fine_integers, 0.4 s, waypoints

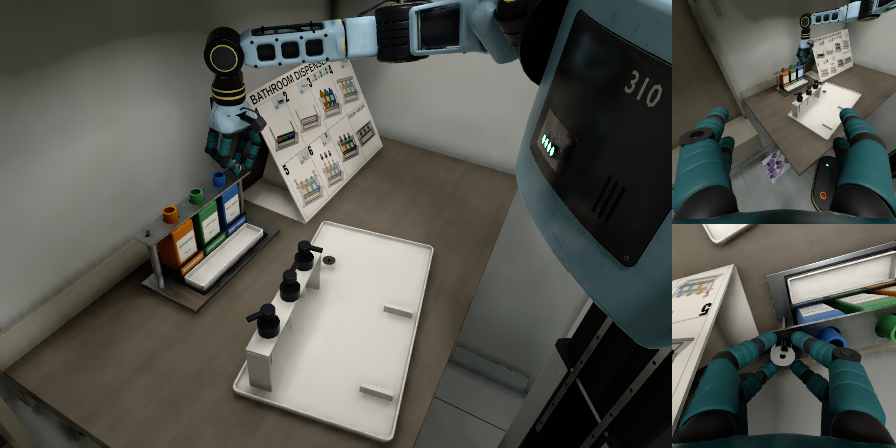R 493 -473 1016, 0 0 -100, 70 71 0, 14, tips 19 -15 131, 19 15 131, -19 15 131, -19 -15 131. L 326 283 1238, 37 -85 -37, -93 -37 -8, 112, tips 19 66 131, 19 -66 131, -19 -66 131, -19 66 131. Base. Camera 374 332 1506, -9 -77 -63, -100 7 5
49271,-47317,101556,-11960,-29036,66,1383,1858,-1473,13139,1857,1530,13124,-1857,1530,13109,-1857,-1467,13083,32587,28308,123765,17954,-12841,12917,11170,1857,6612,13103,1857,-6614,13101,-1857,-6614,13101,-1857,6615,13100,0,0,0

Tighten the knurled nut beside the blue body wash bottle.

49290,-47302,101554,3915,-31137,52,1030,1858,-1223,13039,1857,1180,13024,-1857,1180,13009,-1857,-1220,12980,32615,28323,123753,17944,-12838,12932,11170,1857,6612,13103,1857,-6616,13100,-1857,-6616,13100,-1857,6616,13100,-6,-4,-1
